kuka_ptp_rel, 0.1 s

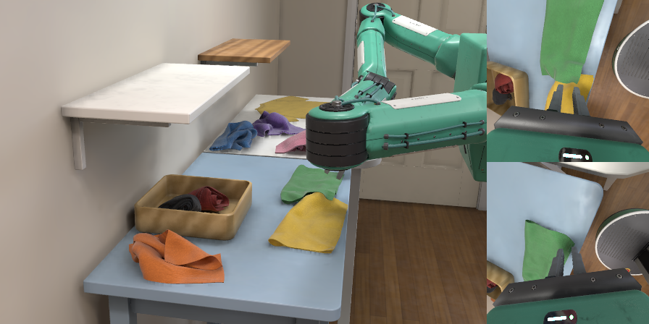R joints 111 45 -124 142 -115 60 -14, 411 -147 849, 29 16 -94, -84 -42 -33, 16. L joints 86 35 -89 138 65 -96 10, 428 93 890, 38 -1 -92, -92 2 -38, 20. Torso joints 537. Base. Camera 376 1408 1328, 19 -93 -31, -98 -21 1

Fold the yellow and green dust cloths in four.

R: PTP_REL {A1 0.80, A2 0.05, A3 0.04, A4 -0.51, A5 2.26, A6 -0.36, A7 -3.82}
R: GRIP(19.2)
L: PTP_REL {A1 -0.02, A2 0.64, A3 0.95, A4 -0.58, A5 2.00, A6 -0.72, A7 2.26}
L: GRIP(21.5)
